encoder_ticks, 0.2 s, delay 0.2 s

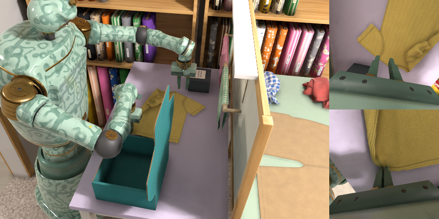R joints 82 13 -95 111 -145 108 -20, 363 6 15, 0 0 -100, 100 -8 0, 3. L joints 80 39 -63 87 117 -126 -2, 568 245 106, 1 0 -100, -100 -1 -1, 26. Torso joints 250. Base. Camera 668 -867 944, -13 74 -66, 99 17 0
2983,2191,966,3313,393,3272,1818,3,2959,2490,1332,3040,3378,609,2022,26,250,0,0,2048

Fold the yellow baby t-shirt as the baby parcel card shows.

2982,2191,965,3303,396,3269,1811,4,2959,2489,1332,3038,3378,609,2022,26,250,0,0,2048
